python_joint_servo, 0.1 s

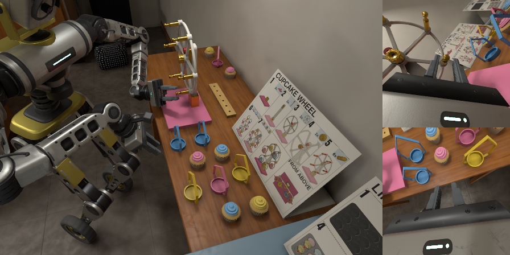R joints 82 38 -93 120 -126 63 -124, 448 -37 128, 46 34 -82, 56 -83 -2, 26. L joints 1 65 -63 123 87 72 53, 376 244 136, 95 -8 32, 27 -32 -91, 32. Torso joints 342. Base. Camera 786 -503 768, -30 65 -70, 91 41 0
right.servo_j([1.439, 0.661, -1.624, 2.089, -2.201, 1.107, -2.169])
right.gripper.move(0.026)
left.servo_j([0.014, 1.128, -1.091, 2.146, 1.521, 1.265, 0.929])
left.gripper.move(0.032)
torso.move(0.342)
base.move(0.000, 0.000, 0.000)

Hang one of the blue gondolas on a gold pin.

right.servo_j([1.372, 0.568, -1.657, 2.062, -2.388, 1.058, -2.098])
left.servo_j([-0.030, 1.142, -1.113, 2.165, 1.472, 1.310, 0.929])
